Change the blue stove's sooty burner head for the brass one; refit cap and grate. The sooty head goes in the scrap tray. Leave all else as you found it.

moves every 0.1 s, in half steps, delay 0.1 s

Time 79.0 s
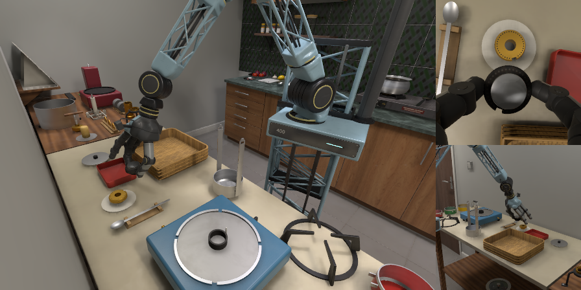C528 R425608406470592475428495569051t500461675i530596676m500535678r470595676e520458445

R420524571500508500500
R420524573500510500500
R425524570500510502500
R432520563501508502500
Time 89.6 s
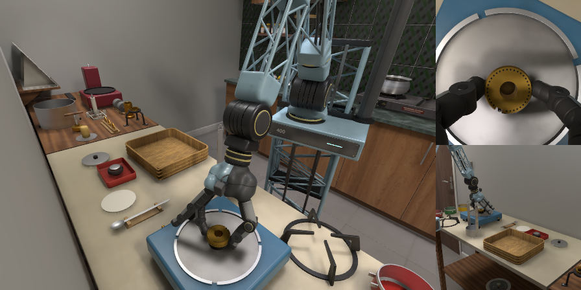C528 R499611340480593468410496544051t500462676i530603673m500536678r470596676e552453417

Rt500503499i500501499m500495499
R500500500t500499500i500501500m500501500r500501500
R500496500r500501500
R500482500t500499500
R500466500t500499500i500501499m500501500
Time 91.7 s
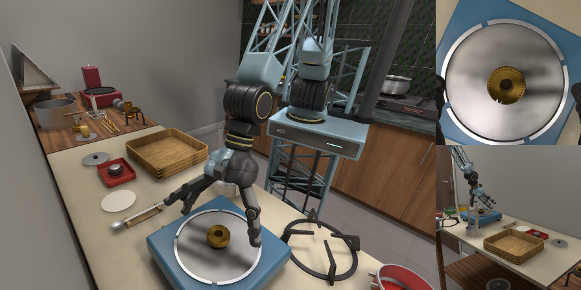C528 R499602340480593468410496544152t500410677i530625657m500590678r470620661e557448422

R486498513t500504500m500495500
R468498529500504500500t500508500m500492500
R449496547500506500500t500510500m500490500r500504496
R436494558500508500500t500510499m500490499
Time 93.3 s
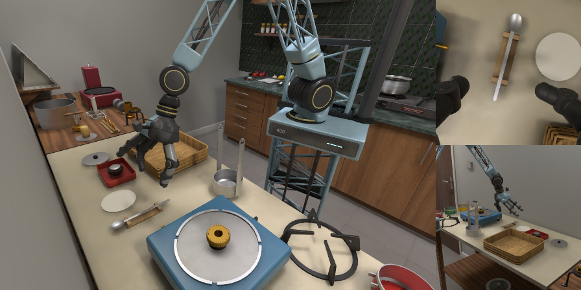C528 R445601388474592470421498562076t500441676i530625657m500540671r470620661e530451448

R423516569500510500500t500509499m500496493
R423518569500510500500t500510493m500498496
R425520568500510502500t500511488
R425522568498510501500t500511485
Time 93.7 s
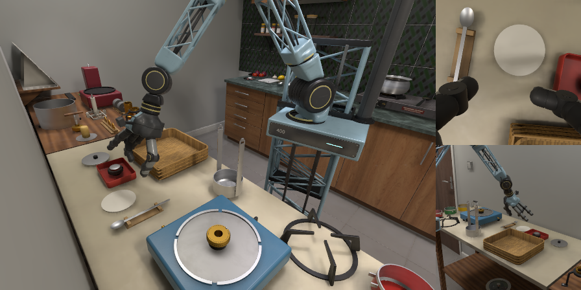C528 R428604403472592472426498567057t500454673i530625657m500534661r470620661e521456455

R425524568498508501500t500510490m500497499
R423526569500508502500t500508499i500495504m500489496r500503498
R425526568500510502500t500498501i500500501m500500501r500505495
R426524566500510502500t500499497m500503501
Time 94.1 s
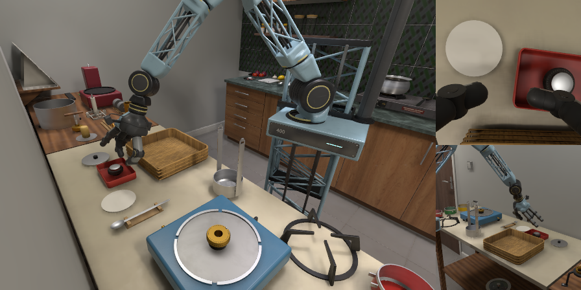C528 R412609417470591473430498572039t500466662i530623658m500528658r470621661e510462462

R428524564500510502500t500499497
R436524558500508502500i500501499
R457526539500506502500t500500499
R478526521
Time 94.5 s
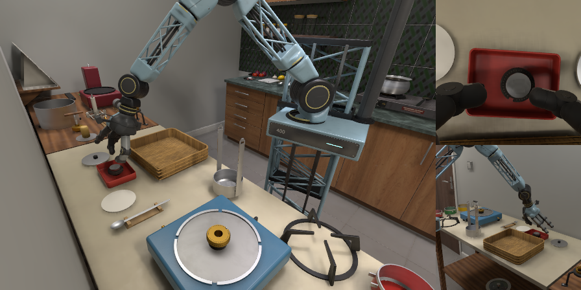C528 R397615430468591474435498576046t500464659i530624657m500533660r470624657e501470467

R492518506500502502500
hold
hold
R502500499
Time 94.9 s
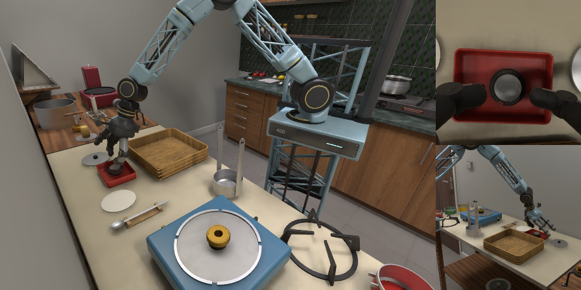C528 R395618432467591474436498577046t500464658i530624657m500533660r470624657e498474469

hold
hold
R500512500
R500526502
R500536502
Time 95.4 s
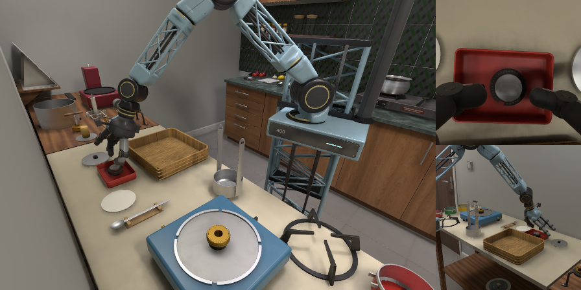C528 R395619432467591474436498577046t500464658i530624657m500533660r470624657e498474469

R500536502m500498500
R502532500t500504500m500495500
R500522500t500507500m500491500
R500510500t500510500m500489500
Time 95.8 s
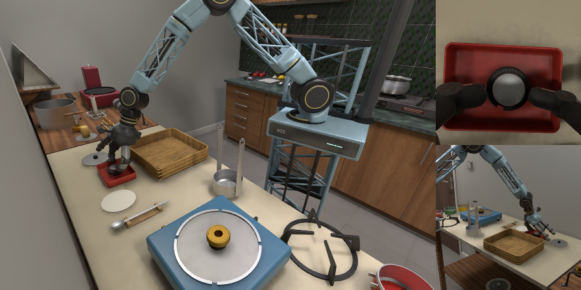C528 R395626432467591474436498577044t500465658i530624657m500532660r470624657e494478470

Rt500511499m500495500
Rt500499499m500499499r500500501
Rt500500498i500497503m500496497r500498502
Ri500495504m500495497r500495504
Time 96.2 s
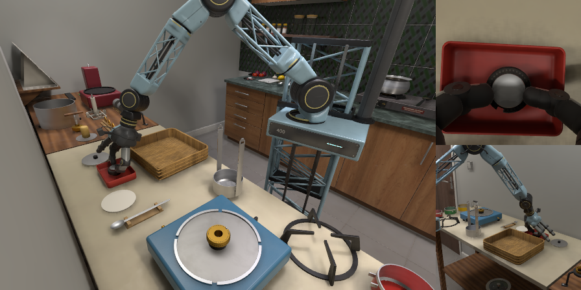C528 R395627432466591474436498577031t500472659i530624657m500526661r470625656e494479470

Rt500502499i500494505m500495499r500493506
Rt500503499i500494505m500495499r500494505
R500496500t500504499i500495504m500494499r500495504
R500490500i500494504m500493498r500494504
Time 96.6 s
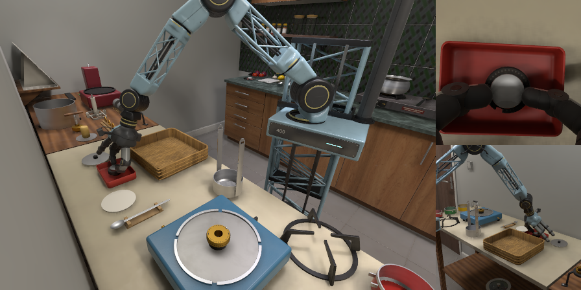C528 R395627432467591474436498577031t500470658i530619662m500525660r470619662e493479470

R500478500t500505498i500494504m500492497r500494504
R502464499t500506498i500495504m500491496r500494504
R506440493500498500500i500494504m500490496r500494504
R516424485i500492505m500491497r500492505e541454492
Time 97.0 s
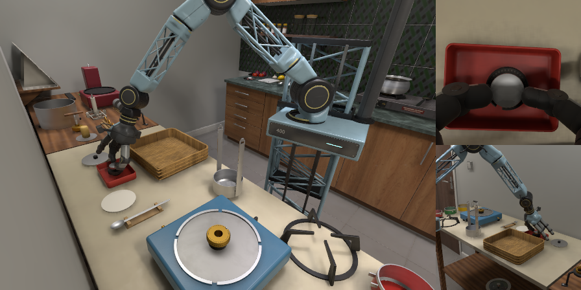C528 R395623432467591474436498577031t500471658i530612667m500525660r470612667e496476470

R540434465500496500500t500507497i500492505m500489496r500492505e547452485
R564458444500494500500t500508497i500492505m500488495r500492505e548456475
R576478428500494498500t500509496i500492504m500487493r500492504e543462468
R578484429500494498500t500510496i500495502m500485493r500494503
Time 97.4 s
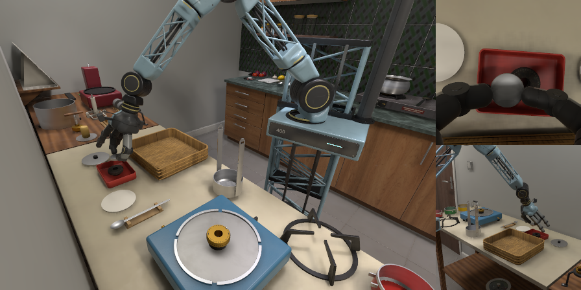C528 R403611425467590473433498575030t500471658i530603672m500524661r470603672e505467467

R580486429500494500500i500497501
R580484429500494500500t500511495m500484492r500499500
R580484429500494498500m500483492
R577486431500494498500m500482491
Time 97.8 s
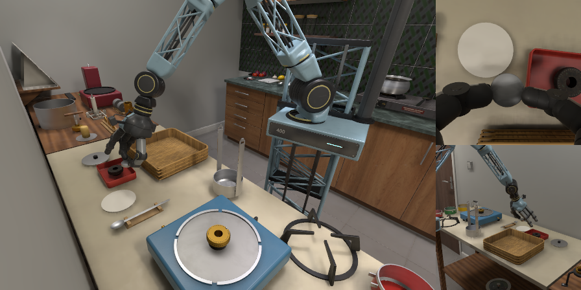C528 R420607410468590472431498572030t500471659i530598675m500524661r470597675e514459460

R577488431500494500500t500512495i500499501
R580488429500494500500t500512494i500498501m500481490r500499501
R580488429500494500500
R580490427500494498500i500498501r500498502
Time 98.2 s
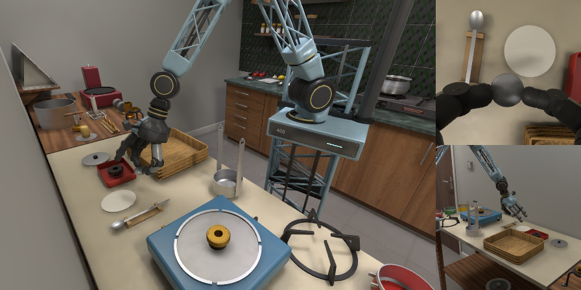C528 R437605395469591471428498569030t500471659i530597675m500524661r470597675e524454452

R578492429500494498500
R580494429500494500500
R580494429500494500500
R580494429500494498500
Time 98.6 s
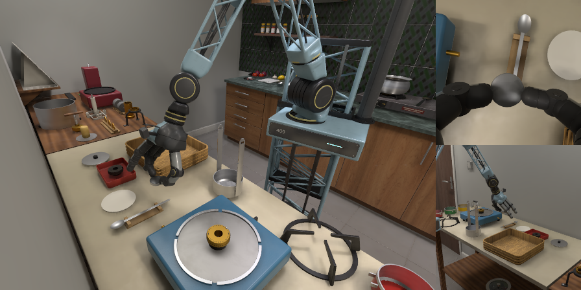C528 R452603382471591470425498566030t500471659i530596676m500524660r470596676e534450443

R578494429500494498500
R580498429500494500500
R580498427500494500500e539496467
R580498427500494500500e536498470
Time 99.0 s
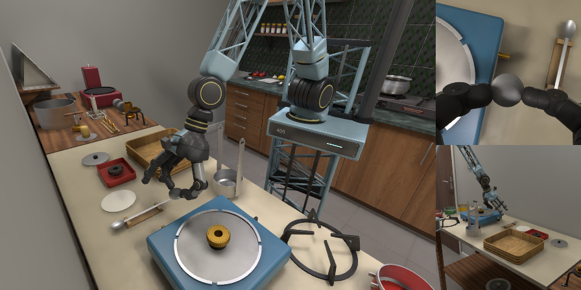C528 R469602367472591469422498563030t500471659i530595676m500524660r470596676e544448433

R578498429498494500500e537498468
R580498429498494500500e537500466
R575500432500494500500e540502465
R567504439500494500500e538504462
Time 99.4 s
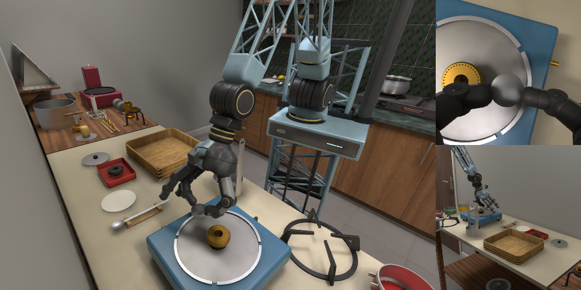C528 R488602349474591467420498559030t500471659i530595676m500524660r470596676e553448426

R546516458e521508466
R524524479500498500500
R507520496
hold
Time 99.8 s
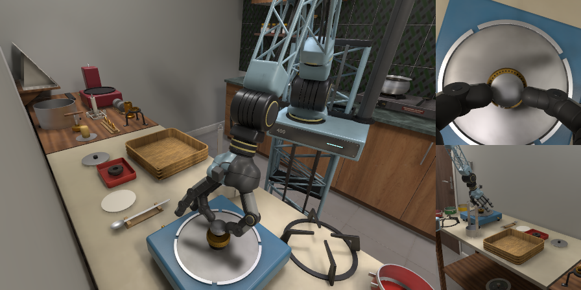C528 R499604340474591467418498557030t500471659i530595676m500524660r470596676e558450419

hold
hold
hold
hold
